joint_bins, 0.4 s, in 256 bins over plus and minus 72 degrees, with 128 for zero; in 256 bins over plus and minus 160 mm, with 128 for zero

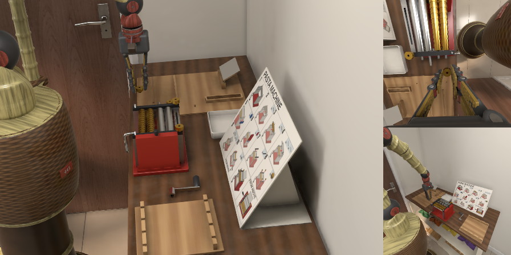R joints -45 -11 45 108 1 37 -74, 320 291 184, 0 2 -100, -88 -47 -1, 22. Torso joints 272. Base. Camera 1177 -1131 1026, -37 77 -52, 91 40 -5

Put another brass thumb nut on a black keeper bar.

135 123 129 134 128 127 105 24 128 128 128 128
